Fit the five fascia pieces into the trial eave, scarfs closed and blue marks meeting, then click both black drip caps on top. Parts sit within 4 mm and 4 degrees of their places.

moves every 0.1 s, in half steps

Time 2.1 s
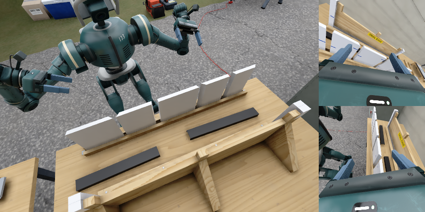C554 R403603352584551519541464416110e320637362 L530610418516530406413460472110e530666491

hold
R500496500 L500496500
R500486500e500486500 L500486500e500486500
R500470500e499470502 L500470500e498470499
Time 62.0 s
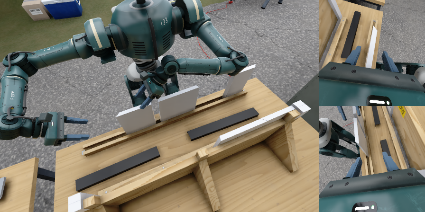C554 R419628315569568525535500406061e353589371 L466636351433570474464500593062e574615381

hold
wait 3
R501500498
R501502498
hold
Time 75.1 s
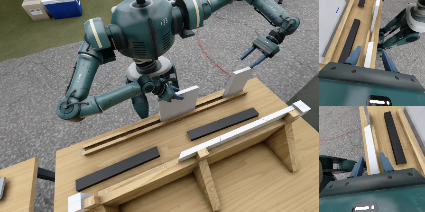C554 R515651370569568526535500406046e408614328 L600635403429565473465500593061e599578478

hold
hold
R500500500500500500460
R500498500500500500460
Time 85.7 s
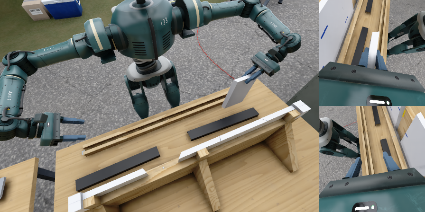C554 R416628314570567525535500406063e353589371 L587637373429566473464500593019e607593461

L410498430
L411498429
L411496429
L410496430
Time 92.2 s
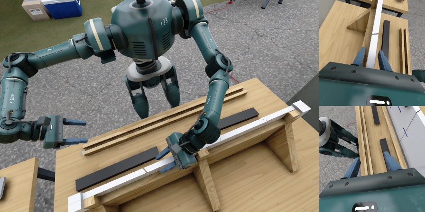C554 R417632313570567526535500406072e354590369 L488641283430566473464500593038e553608369

R539576469501498498506 L517428521500500500503
R543580467 L539448545
R543582467500500500506e531530450 L560476569502500501503
R544582466500500500500 L572494583
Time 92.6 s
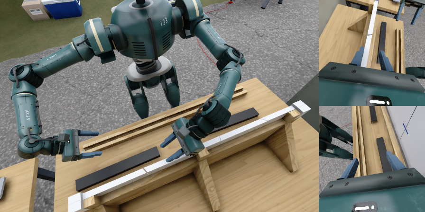C554 R426649306570566527536501407084e360597359 L495630292430566473464500593044e567606374

R543580465500500500505 L571498585
R542582469 L570500587
R539576469498500499503 L570500587501500498505
R532560474 L571500585
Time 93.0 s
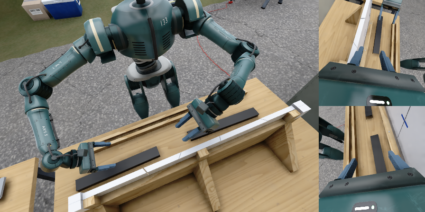C554 R435665299571565528536501407092e368605349 L510629310430566472464500593049e586608388

R525544481500500500500 L571500585
R512524491500500500500 L570500587502502501500
L570500587502502501505
L571500585
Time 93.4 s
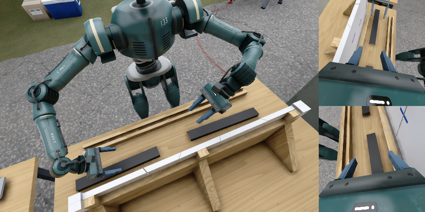C554 R438671297571565528536500407092e373609346 L525629328430566473464500593054e599609407

R500498500 L571500585
L572498586
L572498586501502498505
L571500585
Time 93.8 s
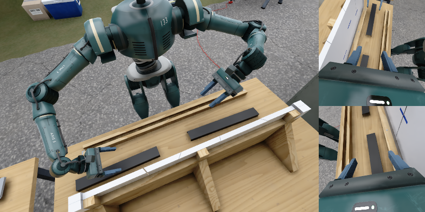C554 R438671297571565528536500407092e372609346 L539629346431567473464500593059e607606428

L571500585
L571498585
L568498583502500501503
L556500568
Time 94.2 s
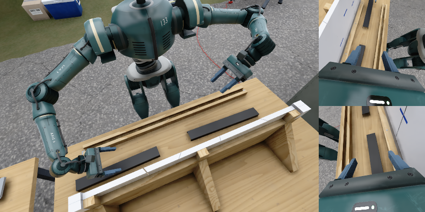C554 R438671297571565528536500407092e372609346 L554628363431567473464500593062e609598451

L541500549
L522500524
hold
hold
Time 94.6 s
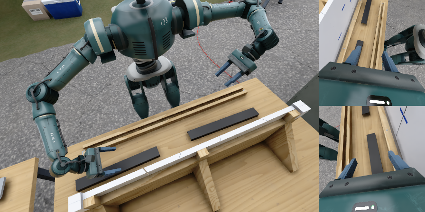C554 R438671297571565528536500407092e372609346 L559628370430567473464500593062e607594459

L500500500
R498504499500500500496
R494520498
R488542496500500500488
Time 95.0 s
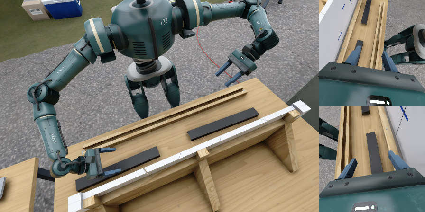C554 R437674296571565528536500407092e373610346 L559628370430567473464500593062e607594459

R483564492
R480576490500500500486
R485570493
R491560495
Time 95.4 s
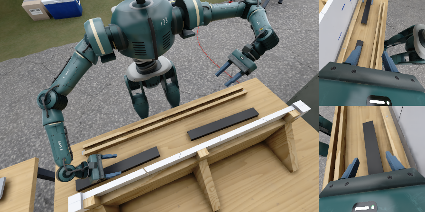C554 R434688295571565528536500407078e378617344 L559628370430567473464500593062e607594459

R496552499
R498550499
R500546500
R500538500
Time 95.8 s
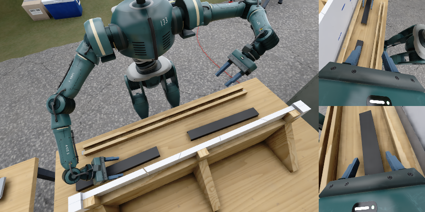C554 R433698295571565528536500407078e384623343 L559628370430567473464500593062e607594459

R500522500
hold
R500500500500500500500
R500500500500500500460
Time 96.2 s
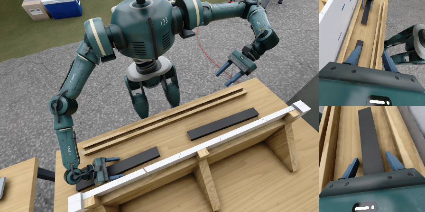C554 R433700295571565528536500407078e386624343 L559628370430567473464500593062e607594459

R500500500500500500460
R500500500500500500460
R500500500500500500460
R500500500500500500460
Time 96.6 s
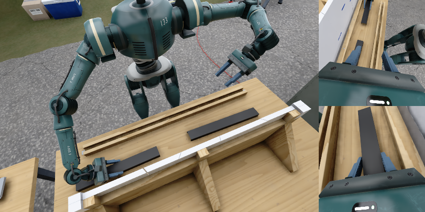C554 R433700295571565528536500407053e386625343 L559628370430567473464500593062e607594459

R500500500500500500490
R500500500500500500490
R500500500500500500490
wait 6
R500474500e481476498
R500448500e466462502
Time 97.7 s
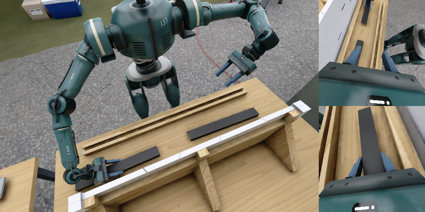C554 R433697295571565527536500407052e385623342 L559628370430567474464500593062e607594459

R501428498
R506422502
R519414507
R533410513
